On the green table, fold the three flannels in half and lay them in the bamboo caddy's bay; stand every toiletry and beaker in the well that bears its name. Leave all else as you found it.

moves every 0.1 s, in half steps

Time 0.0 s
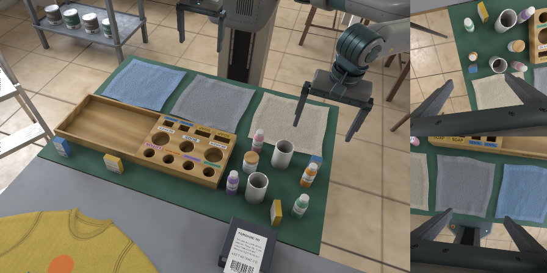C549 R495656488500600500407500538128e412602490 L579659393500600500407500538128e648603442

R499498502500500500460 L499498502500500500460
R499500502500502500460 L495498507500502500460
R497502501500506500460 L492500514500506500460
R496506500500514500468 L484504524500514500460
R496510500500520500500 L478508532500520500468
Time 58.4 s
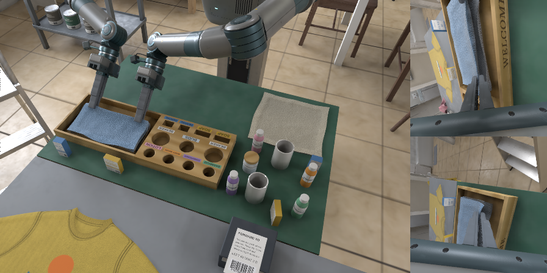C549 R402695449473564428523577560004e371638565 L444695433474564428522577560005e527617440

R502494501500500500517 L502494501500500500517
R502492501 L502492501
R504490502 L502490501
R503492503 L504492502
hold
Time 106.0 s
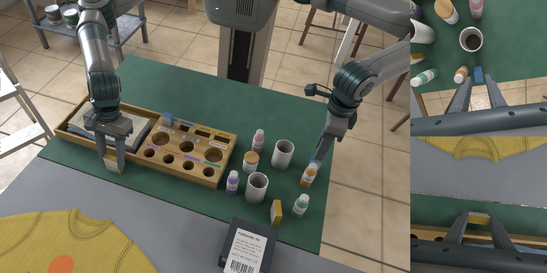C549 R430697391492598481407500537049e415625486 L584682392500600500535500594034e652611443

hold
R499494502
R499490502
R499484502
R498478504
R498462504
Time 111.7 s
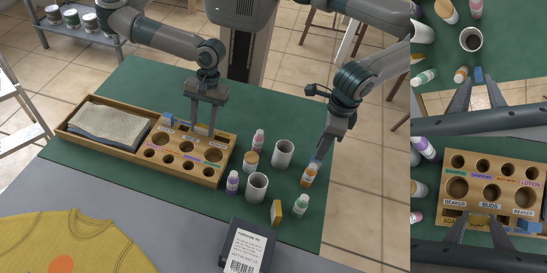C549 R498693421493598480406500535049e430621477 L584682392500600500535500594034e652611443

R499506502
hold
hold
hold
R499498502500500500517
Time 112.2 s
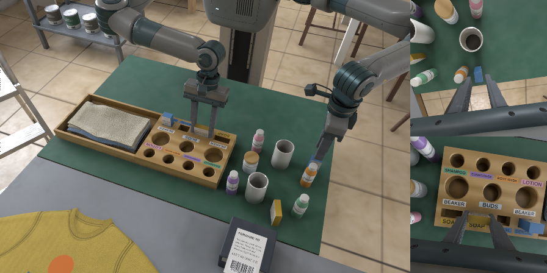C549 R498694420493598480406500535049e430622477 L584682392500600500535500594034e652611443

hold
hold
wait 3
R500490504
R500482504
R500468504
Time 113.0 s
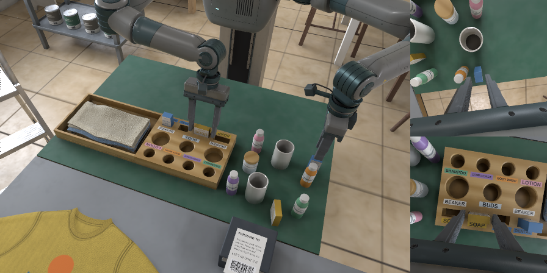C549 R498693421493598480406500535066e430621477 L584682392500600500535500594034e652611443

R500458506
R501446509
R498438514
R487436525
R470442541503502499500
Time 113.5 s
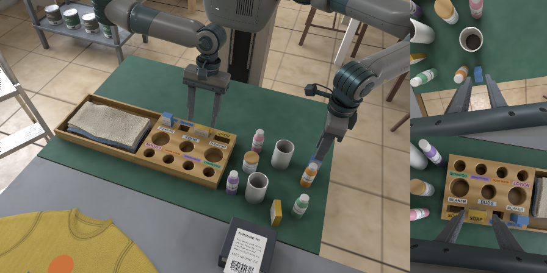C549 R497682423493598480406500535066e428615478 L584682392500600500535500594034e652611443

R454456559505504498500
R442470571506506496500
R434480579508506497500
R431484582508508497500
R431484582507508499500
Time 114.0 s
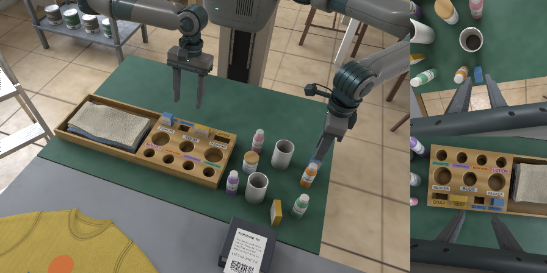C549 R484676438494599484408501539066e415611486 L584682392500600500535500594034e652611443

R432486584508508497500
R432486584508506497500 L499500502
R430486584508506497500 L499504502
R431484582508506497500 L499508502
R431484582508506497500 L499512502
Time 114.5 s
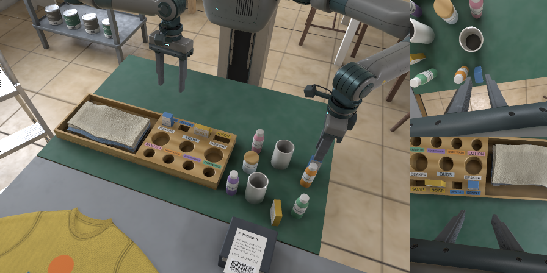C549 R470673455496599489410501543066e399610500 L584683392500600500535500594034e652612443

R433484582507506499500 L501518503
R433486582507508499500 L501522503
R431486582507508499500e440496581 L501524503
R431486582508508497500e442496586 L499524502
R431484582508506497500e444492592 L499524502
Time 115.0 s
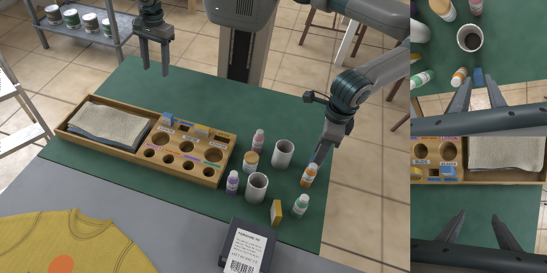C549 R456670471497600494412501548066e386609516 L584688392500600500535500594034e652613443

R432484584508506497500 L499526502
R433484582508506497500 L500526500
R434486581508506497500 L500524500
R439488574505506498500 L500522500
R447488565505506498500 L499518502
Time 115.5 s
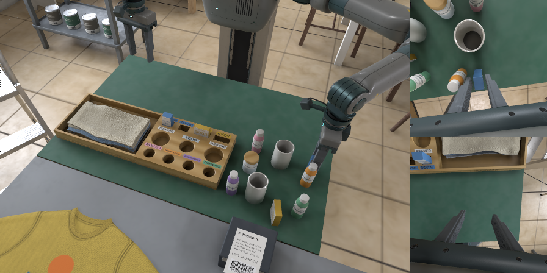C549 R442667487499600498414501552066e376609537 L584693391500600500535500594034e651616443

R459490550 L499514502
R471492538504504500500 L499510502
R484496524
hold
L501500503
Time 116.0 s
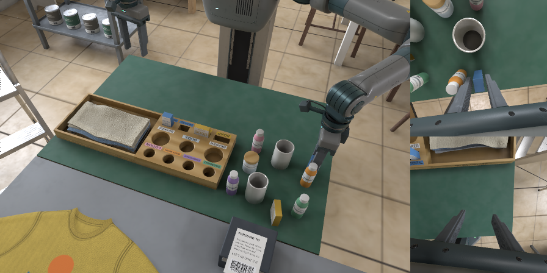C549 R437666493500600500416500554066e373610547 L584695391500600500535500594034e651617443

hold
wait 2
L499498502500500500497
hold
L499498502500500500497
L502498501500500500497
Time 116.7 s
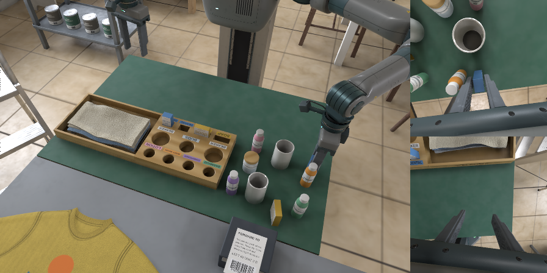C549 R437666493500600500416500554066e373610547 L584696392500600500535500594028e651617443

L502498501500500500497
L501498503500500500497
L499498502500500500497
L499498502500500500497
L499498502500500500497
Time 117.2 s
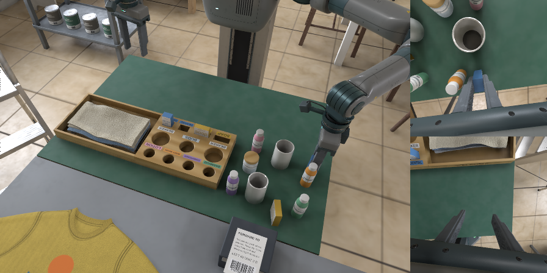C549 R437666493500600500416500554066e373610547 L584696391500600500535500594022e651617443

L499498502500500500497
hold
L499498502500500500497
R499498502
L501498503500500500497
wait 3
L499494502
L499490502
L499484502e498488499
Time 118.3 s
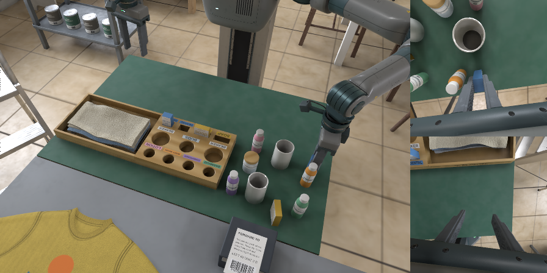C549 R437666493500600500416500554066e373610547 L584695392500600501535500594021e651617443

L499478502
L499464502
L499448502
L499436502
L501432503
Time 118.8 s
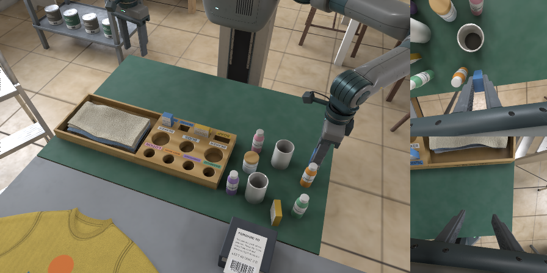C549 R437666493500600500416500554066e373610547 L584686392500600500535500594021e651613443

L501430503
L499430502
L499428502
L494430504e489470495
L476438510
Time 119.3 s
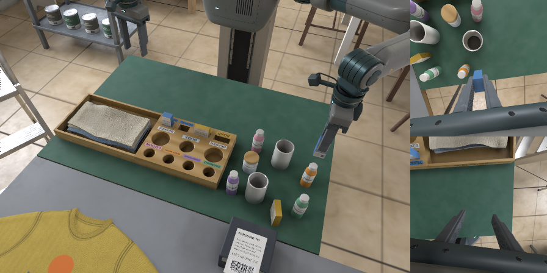C549 R437666493500600500416500554066e373610547 L583672392500600500535500594021e651608443

L453450519
L433468526
L418484531
L413494533
L409498536e442486467
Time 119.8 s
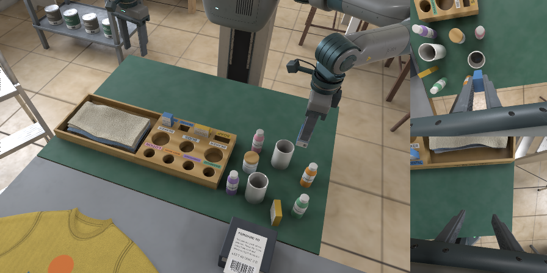C549 R437666493500600500416500554066e373610547 L568667397500600500535500594021e644605439

L409498536
L407496535
L407498535
L407498535
L409498536e425488471
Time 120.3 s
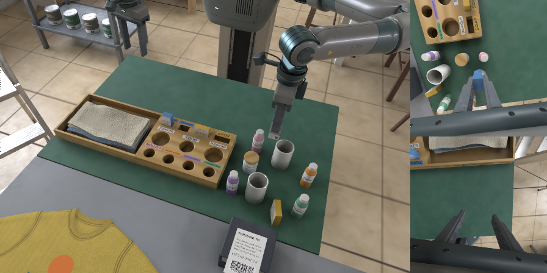C549 R437666493500600500416500554066e373610547 L549667404500600500535500594021e631602432

L409498536
L410498534
L410498534
L408498533
L408498533
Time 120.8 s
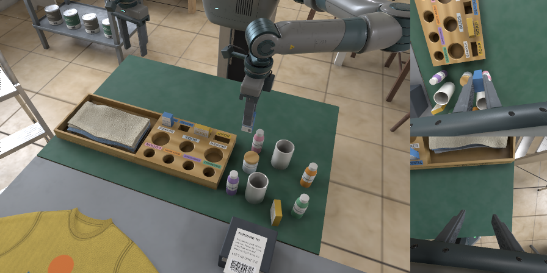C549 R437666493500600500416500554066e373610547 L530667410500600500535499594021e615600427

L407498535e414490483
L409498536
L409498536
L410498534
L410498534
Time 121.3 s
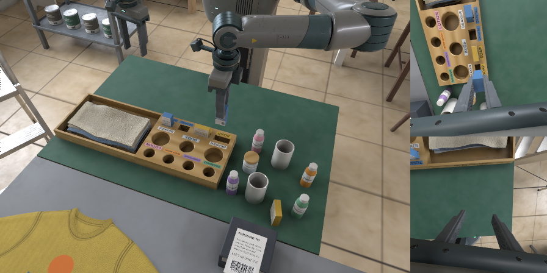C549 R437666493500600500416500554066e373610547 L510667417500600501535499594021e597598424

L410498534e412496498
L412498535e410494502
L412498535e412496504
L412500535e408498507
L414504534
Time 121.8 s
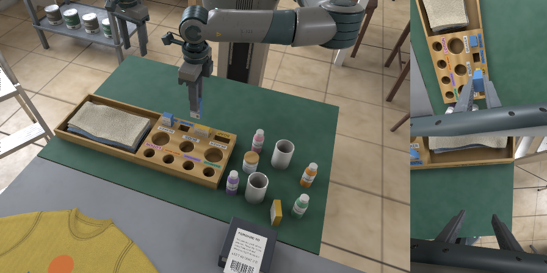C549 R437666493500600500416500554066e373610547 L491667424500600501535499594021e578597424

L430516527
L450528520
L472536510
L489540506
L497540503
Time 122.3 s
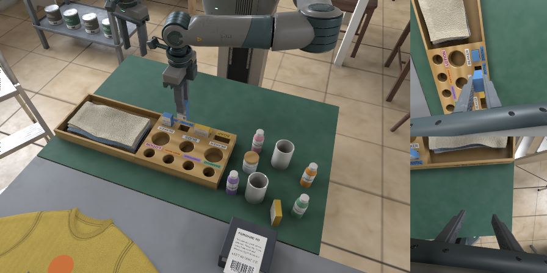C549 R437666493500600500416500554066e373610547 L482674427500600501535499594021e567600425

L502538501
L502538501
L504538502
L504534502
L502528501
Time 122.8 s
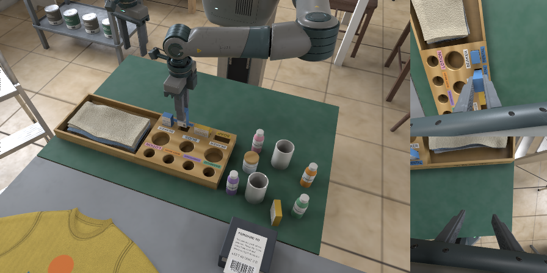C549 R437666493500600500416500554066e373610547 L482682427500600500535500594021e567606424

L504522502
L504516502
L502508501
L502502501
hold
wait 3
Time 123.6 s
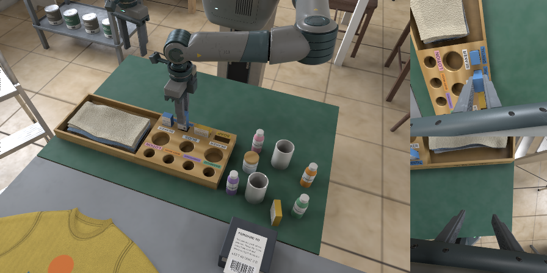C549 R437666493500600500416500554066e373610547 L482685427500600500535500594021e567608424

L504498500e502494501
hold
L504498500
hold
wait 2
L504500502
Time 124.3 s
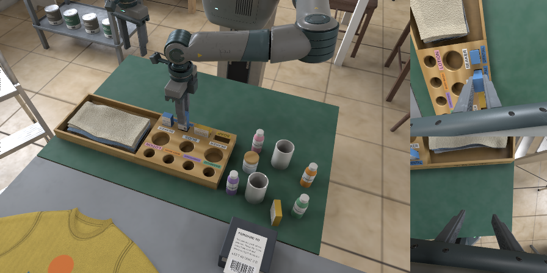C549 R437666493500600500416500554066e373610547 L482685427500600500535500594021e567607424

L504504502
L504508502
L502512501
L502512501
hold
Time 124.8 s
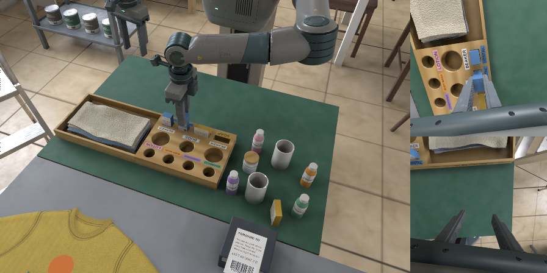C549 R437666493500600500416500554066e373610547 L483687427500600501535499594021e567608424

hold
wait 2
L504502502
L504506502
L502512501
L502516501
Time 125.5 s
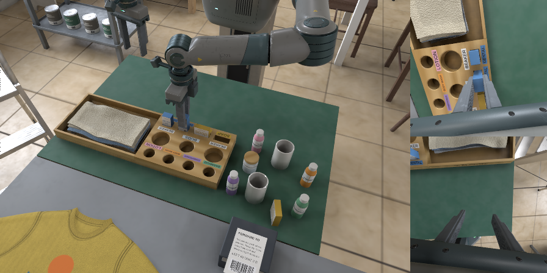C549 R437666493500600500416500554066e373610547 L483688427500600500535500594021e567609424

L502518501
L501518503
L501514503
L502512501
hold
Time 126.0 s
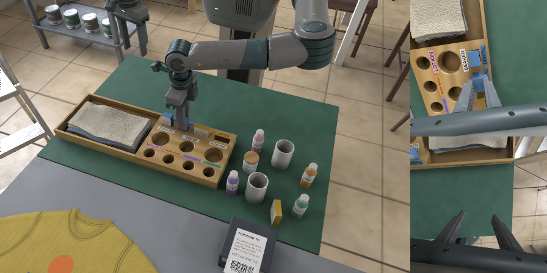C549 R437666493500600500416500554066e373610547 L483692427500600501535499594021e567611424

hold
hold
L504498502500500500511
hold
hold
L502498501
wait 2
L501490503
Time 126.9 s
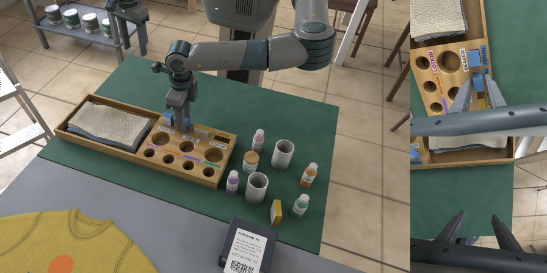C549 R437666493500600500416500554066e373610547 L483693427500600501535499594032e567612424

L501482503
L502470501
L502460501
L504448502
L504438500
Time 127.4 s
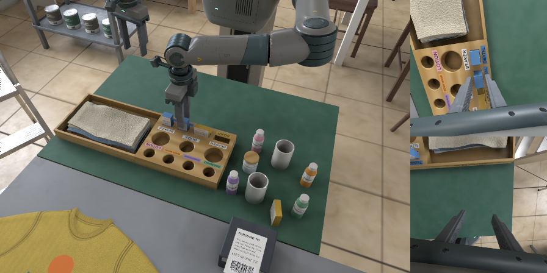C549 R437666493500600500416500554066e373610547 L483687427500600500535500594032e567609424

L509434493500504500500e507462503
L518434482500508500500
L538452462500518500500
L555472441500528500500
L570490427500536500500
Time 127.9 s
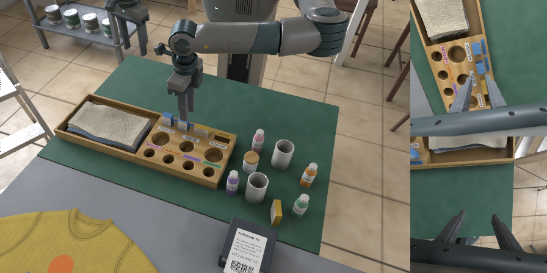C549 R437666493500600500416500554066e373610547 L487675421500600500543500590032e572603424

L574498421500538500500
L574498421500540500500e563512494
L574498421500540500500e560506497
L575498419498540499500
L575498419498540499500
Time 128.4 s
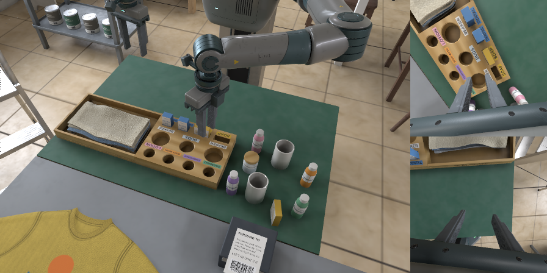C549 R437667493500600500416500554066e373610547 L502675405500600501567499574032e586604422

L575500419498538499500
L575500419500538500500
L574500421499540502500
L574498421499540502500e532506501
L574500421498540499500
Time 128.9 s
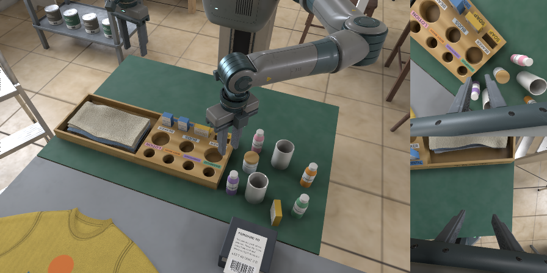C549 R437666493500600500416500554066e373610547 L518676387500600501585500552032e596607422

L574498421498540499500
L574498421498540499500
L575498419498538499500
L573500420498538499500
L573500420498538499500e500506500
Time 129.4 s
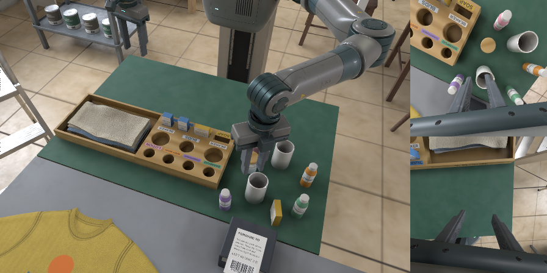C549 R437666493500600500416500554066e373610547 L533676370500600501597500526032e600609423

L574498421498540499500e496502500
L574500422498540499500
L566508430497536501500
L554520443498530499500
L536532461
